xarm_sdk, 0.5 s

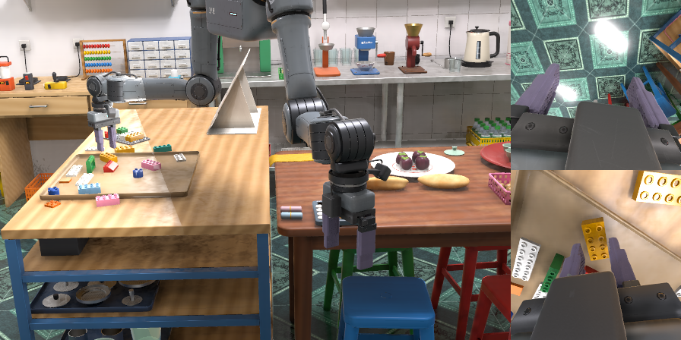R 305 -518 907, 0 -1 -100, -97 -24 0, 35. L 203 736 999, 0 0 -100, 0 -100 0, 94. Base. Camera 852 1653 1527, -43 -85 -31, -89 46 -3
right.set_servo_cartesian([304.6, -518.0, 907.4, 179.9, -0.4, -76.1])
right.set_gripper_position(321)
left.set_servo_cartesian([203.3, 736.4, 999.4, 180.0, 0.0, 0.0])
left.set_gripper_position(850)
base.move(0.0, 0.0, 0.0)

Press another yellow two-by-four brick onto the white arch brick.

right.set_servo_cartesian([303.2, -514.4, 885.8, 179.9, -0.3, -76.1])
right.set_gripper_position(4)
left.set_servo_cartesian([203.2, 736.7, 999.6, 180.0, 0.0, 0.0])
